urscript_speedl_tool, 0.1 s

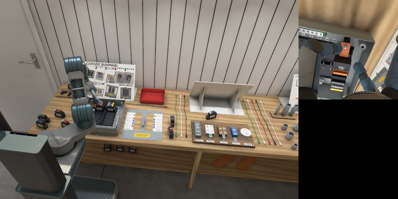R -440 1028 1215, 8 100 -5, 63 -2 78, 39, tips 0 -29 158, 124 0 138, 0 29 157, -124 0 138. Base. Camera 1939, 1 65 76, 100 -1 0

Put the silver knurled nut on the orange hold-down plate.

speedl(in_tool([0.213, 0.006, -0.025, 0.03, 0.06, 0.85]), a=5)
rq_move(210)
set_thumb([0.000, 0.000, 0.000])
set_index([0.000, 0.000, 0.000])
set_middle([0.000, 0.000, 0.000])
set_ring([0.000, 0.000, 0.000])
set_base([0.000, 0.000, 0.00])
